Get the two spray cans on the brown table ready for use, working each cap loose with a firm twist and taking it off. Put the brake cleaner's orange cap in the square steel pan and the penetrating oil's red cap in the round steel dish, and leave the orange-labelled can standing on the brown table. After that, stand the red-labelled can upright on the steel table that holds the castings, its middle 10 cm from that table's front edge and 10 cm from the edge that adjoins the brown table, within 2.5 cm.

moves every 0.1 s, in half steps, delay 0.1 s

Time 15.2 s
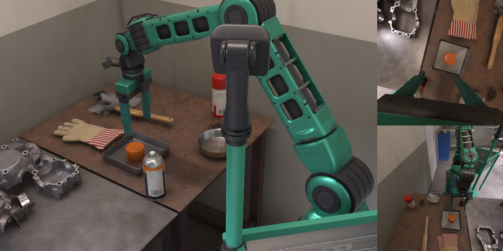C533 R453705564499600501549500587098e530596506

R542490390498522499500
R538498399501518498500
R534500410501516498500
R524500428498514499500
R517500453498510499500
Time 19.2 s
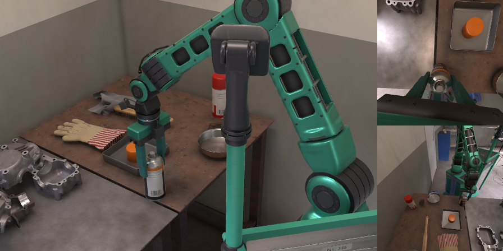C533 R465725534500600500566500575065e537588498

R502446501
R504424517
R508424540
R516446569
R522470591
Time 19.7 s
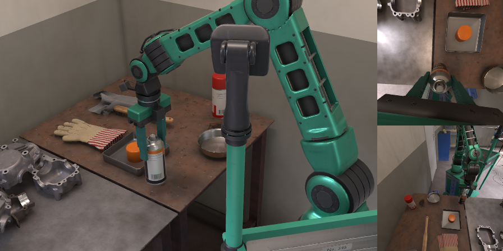C533 R466711539500600500566500575065e542585495

R526492601
R526494603
R525496600
R526496603
R525496600
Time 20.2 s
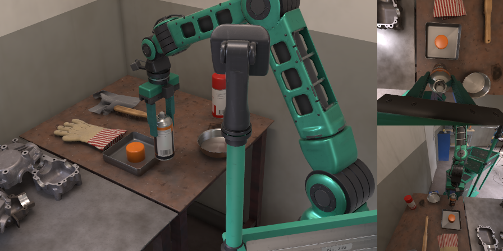C533 R472709566500600499566501575065e542589504

R525496605
R526498603
R525498600
R525498600
R525504600
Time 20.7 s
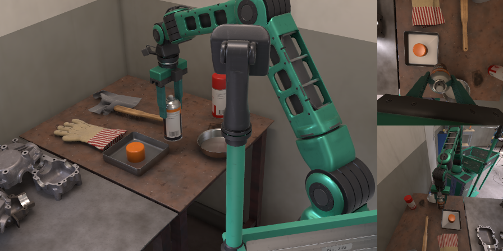C533 R479709597500600499566501575065e539599519

R519528581
R513552555
R509562527
R501554507
R499538497
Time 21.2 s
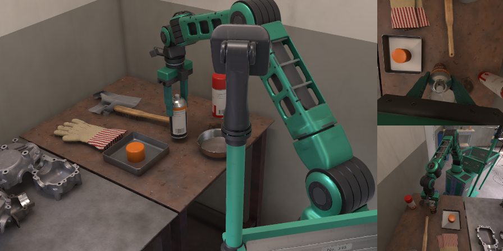C533 R483721610500600499566501575065e537607529

R500522496502500501518
hold
hold
hold
hold
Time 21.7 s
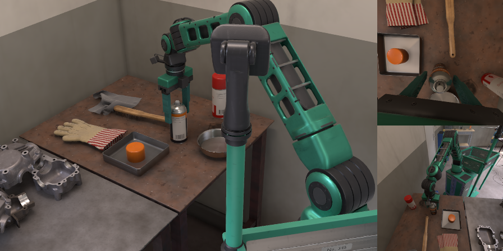C533 R482725610499600500566500575083e536609530

hold
R501468498
R501436498500500500515
R500406496
R504396500
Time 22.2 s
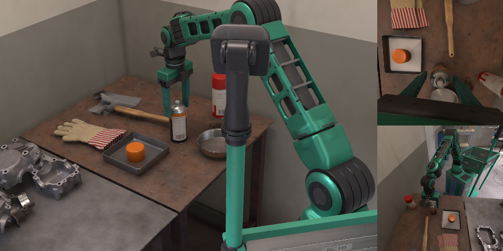C533 R482717610499600500566500575083e537607529

R522402520
R545428544
R565462565
R575486575498498499500
R580502579498496499500
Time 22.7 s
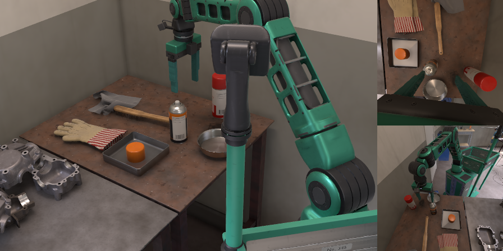C533 R492699621499600500566500575098e542604528

R580502579500496500500
R582502580
R581504578503498499500
R576502574503496499500
R565500563
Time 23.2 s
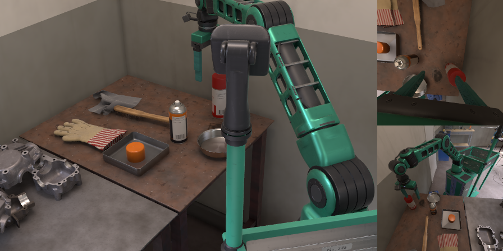C533 R513700642500600500563500577098e549614542

R551500546500498500500
R534498529
R514500512
hold
hold
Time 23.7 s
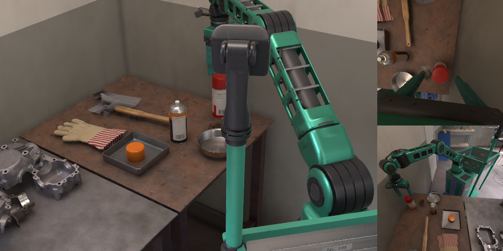C533 R523700652500600500562500578098e554624551

hold
hold
hold
R502498494
hold
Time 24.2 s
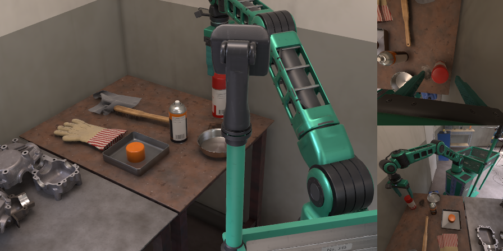C533 R523700652500600500562500578098e554624551

hold
R500498494
hold
hold
R503516493
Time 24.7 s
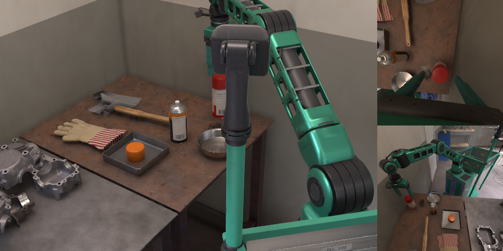C533 R523700652500600500562500578098e554623551

R504534491
R501548492
R500550494
R500544494
R500530496
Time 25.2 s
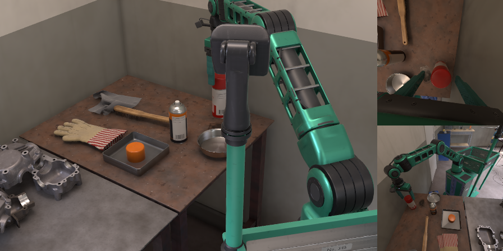C533 R523710651500600500562500578098e553623551

R500516496
R501504496
hold
R501496496500500500460
R501498496500500500460
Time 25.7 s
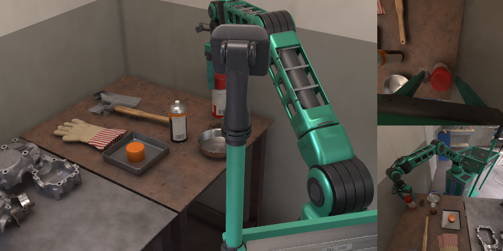C533 R523714651500600500562500578098e553624551

R500498496500500500460
hold
R500496496502500501460
R501498496502500501490
R501498496500500500490
